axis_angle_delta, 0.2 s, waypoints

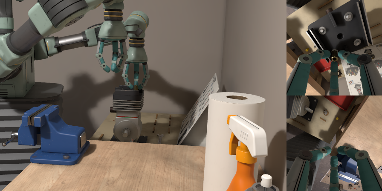R 399 -216 349, 0 0 -100, -25 -97 0, 16, tips 0 -16 147, 14 9 147, -14 8 146. L 505 -15 255, 0 1 -100, 19 98 1, 21, tips 0 19 147, 16 -9 147, -16 -9 146. Base. Camera 314 -1334 494, 16 97 -21, 99 -16 3

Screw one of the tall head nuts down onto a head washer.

right position: 0.0 0.0 0.0; gripper: 1.6; thumb: 0.0 0.0 0.0; index: 0.0 0.0 0.0; middle: 0.0 0.0 0.0
left position: 0.0 0.1 0.1; rotation: 0.00 -0.02 1.00 25.5; gripper: 2.1; thumb: 0.0 0.0 0.0; index: -0.1 0.0 0.0; middle: 0.0 0.0 0.0
base: 0.0 0.0 0.0
